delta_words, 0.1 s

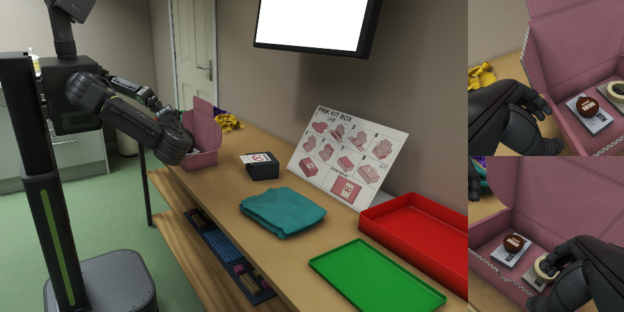R -228 517 1313, -24 94 25, 78 4 62, 37, tips 13 14 104, 18 64 106, 3 63 106, -10 60 102, -24 63 92. L -298 505 1494, 18 89 -41, -89 -3 -46, 33, tips 12 -18 104, 18 -63 105, 3 -64 105, -10 -65 102, -23 -67 92. Base. Camera 1379, 0 40 92, 100 0 0

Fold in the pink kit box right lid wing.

R right 49 up 11 near 47 tipaway 2 cw 2 tipleft 2 open 14t500494500i500508500m500507499r500510500l501507500 L left 2 down 4 near 41 tipaway 8 cw 1 tipleft 2 open 5t500504500i500498500m500499500r500500500l500500500 B500500500
